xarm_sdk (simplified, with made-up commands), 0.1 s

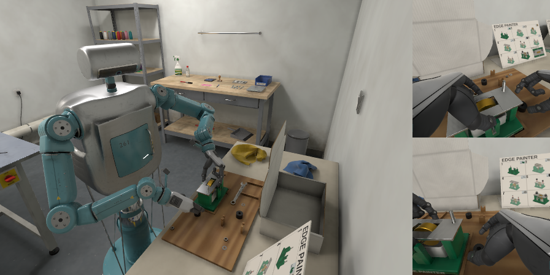R 466 9 58, 9 70 -71, 99 -13 0, 29, tips 15 16 124, 15 77 126, 7 43 74. L 456 133 98, 7 -56 -82, -99 -12 0, 36, tips 15 -11 124, 15 -80 125, 6 -45 63. Base. Camera 907 -539 721, -52 73 -45, 82 57 -2
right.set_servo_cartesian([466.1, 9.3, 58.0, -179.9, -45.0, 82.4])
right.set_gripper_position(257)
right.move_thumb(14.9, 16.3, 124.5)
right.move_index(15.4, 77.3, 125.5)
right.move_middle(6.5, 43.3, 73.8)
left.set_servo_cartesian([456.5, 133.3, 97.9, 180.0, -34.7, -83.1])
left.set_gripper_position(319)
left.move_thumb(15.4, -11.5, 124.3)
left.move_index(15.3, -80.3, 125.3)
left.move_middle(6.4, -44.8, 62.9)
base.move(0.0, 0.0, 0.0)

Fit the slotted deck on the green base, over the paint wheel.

right.set_servo_cartesian([465.9, 9.3, 58.0, -180.0, -45.0, 82.4])
right.set_gripper_position(258)
right.move_thumb(15.0, 16.2, 124.5)
right.move_index(14.7, 76.7, 125.4)
right.move_middle(6.5, 43.3, 73.9)
left.set_servo_cartesian([456.4, 133.1, 96.9, 180.0, -34.7, -83.1])
left.set_gripper_position(197)
left.move_thumb(15.4, -13.9, 124.3)
left.move_index(15.3, -77.9, 125.3)
left.move_middle(6.4, -44.9, 62.9)
base.move(-0.1, 0.1, 0.0)
